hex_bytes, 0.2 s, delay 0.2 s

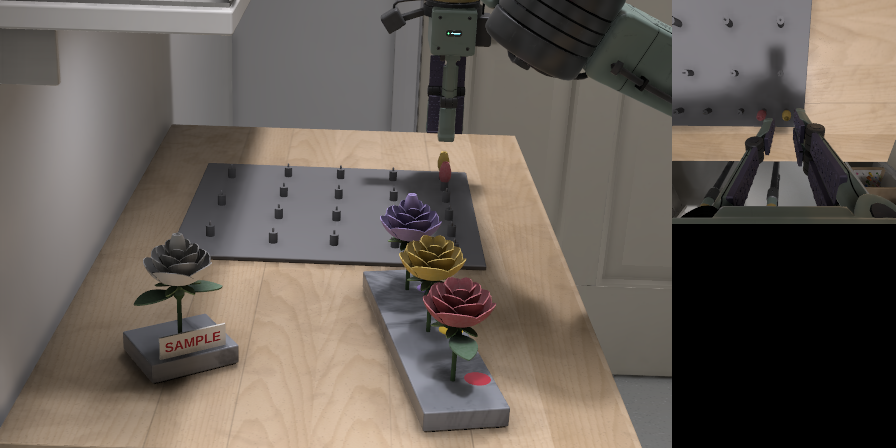R 147 396 1335, 0 100 -1, 3 1 100, 24. Base. Camera 1327, 1 37 93, 100 -3 0

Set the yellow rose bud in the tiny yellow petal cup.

7FA7FB80B800800800CCF800800800
